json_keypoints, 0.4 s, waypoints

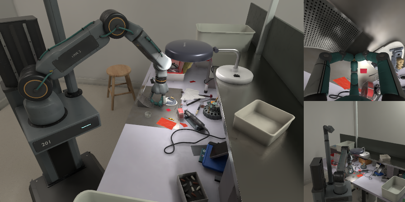R 200 537 6, 2 -8 -100, 64 77 -5, 5, tips 0 -11 132, 9 5 132, -10 5 132. Camera 903 -74 664, -65 52 -56, 62 78 0
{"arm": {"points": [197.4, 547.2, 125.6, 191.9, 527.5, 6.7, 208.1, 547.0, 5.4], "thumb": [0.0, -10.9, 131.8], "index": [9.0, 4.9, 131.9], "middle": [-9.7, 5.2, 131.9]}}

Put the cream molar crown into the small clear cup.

{"arm": {"points": [197.3, 550.3, 140.3, 200.9, 528.9, 21.8, 216.2, 541.7, 21.7], "thumb": [0.0, -8.3, 130.9], "index": [5.2, 3.4, 129.9], "middle": [-5.9, 3.6, 129.9]}}
